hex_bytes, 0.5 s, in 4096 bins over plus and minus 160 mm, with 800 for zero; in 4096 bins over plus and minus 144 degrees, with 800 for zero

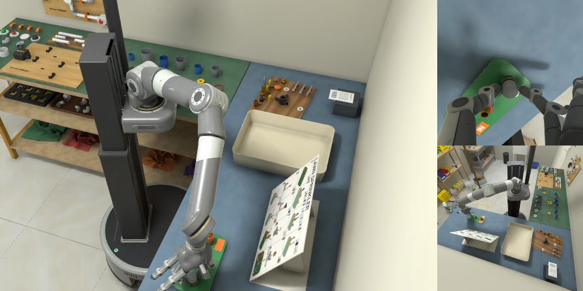R -94 1351 728, -11 99 -4, -92 -12 -37, 37, tips 0 -31 176, 30 122 159, 0 29 178, -30 121 160. Base. Camera 1413, 0 71 70, 100 0 0

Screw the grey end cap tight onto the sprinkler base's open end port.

7F88097FE7FE8674C5C2380080080080080D7F28008008008007F380C800800800
